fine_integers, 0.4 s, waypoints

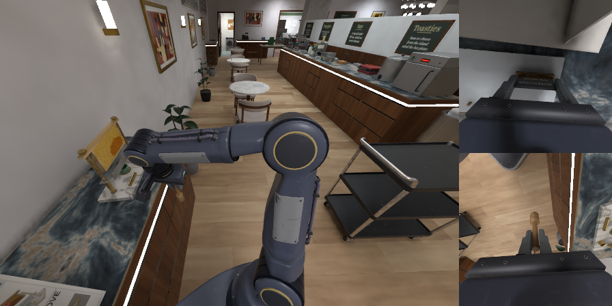R 426 -62 253, 20 -17 -97, 63 78 0, 14. L 235 625 53, 0 -1 -100, -86 50 0, 79. Base. Camera 45 -43 687, 65 -40 -65, -53 -85 0
42591,-6243,25253,9693,27249,-1334,1379,23500,62497,5347,15630,-27181,41,7928,0,0,0

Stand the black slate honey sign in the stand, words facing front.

42563,-6284,25269,9697,27253,-1314,0,27050,64633,11737,14998,-27610,-5,6929,2,1,-5
